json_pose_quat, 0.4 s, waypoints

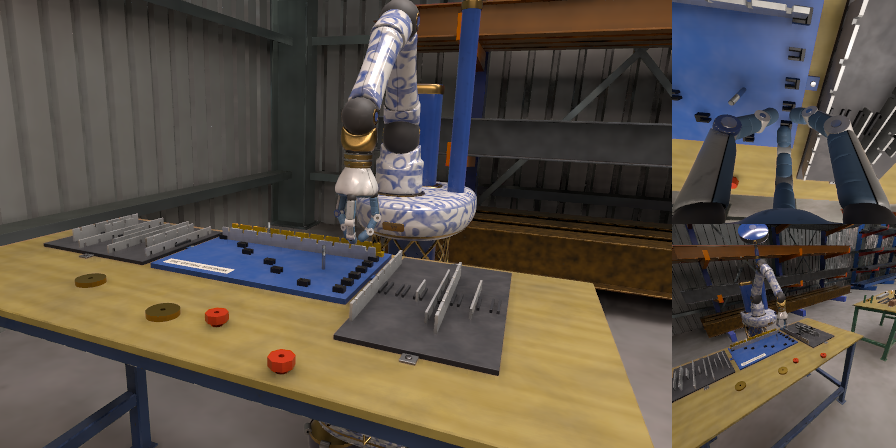R 492 27 951, -1 -1 -100, 39 92 -1, 16, tips 0 -16 146, 14 8 146, -14 8 146. Base. Camera 1396 364 1207, -90 -38 -23, -39 92 3
{"arm": {"position": [0.492, 0.027, 0.951], "rotation": [0.002, -0.199, -0.980, 0.005], "gripper": 0.016, "thumb": [0.000, -0.016, 0.146], "index": [0.014, 0.008, 0.146], "middle": [-0.014, 0.008, 0.146]}, "base": [0.000, 0.000, 0.000]}

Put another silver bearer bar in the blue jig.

{"arm": {"position": [0.529, 0.100, 0.937], "rotation": [0.000, -0.005, -1.000, 0.001], "thumb": [0.000, -0.017, 0.146], "middle": [-0.013, 0.008, 0.146]}}
